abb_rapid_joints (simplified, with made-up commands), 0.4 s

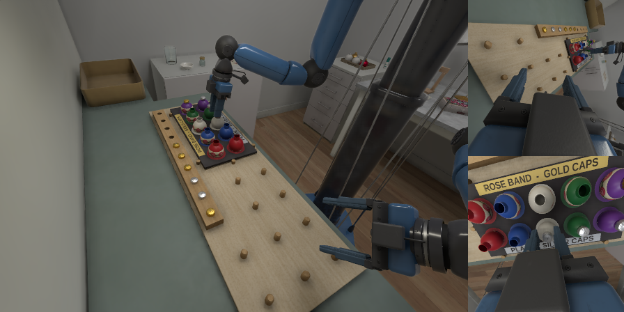R joints 39 -1 110 4 -100 -24, 383 -437 96, 17 -4 -98, -24 -97 0, 31. L joints 10 14 87 55 -97 -36, 545 110 167, 12 -81 -58, -64 -51 57, 75. Torso joints 808. Base. Camera 836 130 511, -53 -53 -66, -74 67 7
T_ROB_R: MoveAbsJ [38.6,-1.5,110.2,4.2,-99.6,-23.6], v10, fine, tool0;
T_ROB_R: g_MoveTo 30.9;
T_ROB_L: MoveAbsJ [9.6,14.3,87.2,55.2,-97.3,-36.4], v10, fine, tool0;
T_ROB_L: g_MoveTo 74.9;
Set_torso [807.9];
Set_base [0.0,0.0,0.0];

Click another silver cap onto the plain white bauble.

T_ROB_R: MoveAbsJ [39.3,-3.2,110.3,4.3,-98.0,-24.4], v40, fine, tool0;
T_ROB_L: MoveAbsJ [9.6,14.2,87.2,55.2,-97.3,-36.5], v10, fine, tool0;
Set_base [0.1,-0.1,0.0];
